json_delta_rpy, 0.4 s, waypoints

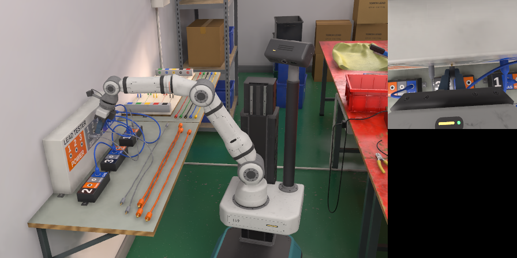R 188 -648 159, 6 -41 -91, -99 -15 0, 11. Base. Camera 1663 315 897, -86 -31 -41, -31 95 -5

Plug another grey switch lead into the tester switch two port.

{"arm": {"position": {"x": 2.5, "y": -13.9, "z": -2.0}, "rotation": {"roll": -1.2, "pitch": -0.2, "yaw": 0.1}, "grip": 0.00}, "base": {"forward": -0.1, "left": 0.0, "turn_left": 0.0}}
